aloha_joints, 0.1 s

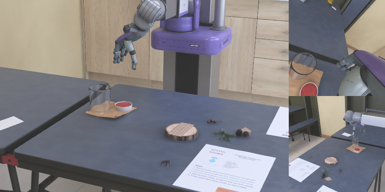R joints -11 96 232 -33 -115 116, 715 26 176, 1 0 -100, -42 -91 -1, 85, tips 15 -3 122, 21 97 121, 4 98 123, -13 98 119, -28 96 101. Torso joints 534. Camera 2225 752 651, -86 -37 -34, -40 92 0
[-0.188, 1.682, 0.232, -0.573, -2.010, 2.031, 0.91, 0.015, -0.003, 0.122, 0.021, 0.097, 0.121, 0.004, 0.098, 0.123, -0.013, 0.098, 0.119, -0.028, 0.096, 0.101, 0.534]

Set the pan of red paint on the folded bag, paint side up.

[-0.188, 1.684, 0.232, -0.574, -2.011, 2.030, 0.91, 0.015, -0.002, 0.122, 0.021, 0.097, 0.121, 0.004, 0.098, 0.123, -0.013, 0.098, 0.119, -0.029, 0.096, 0.101, 0.534]
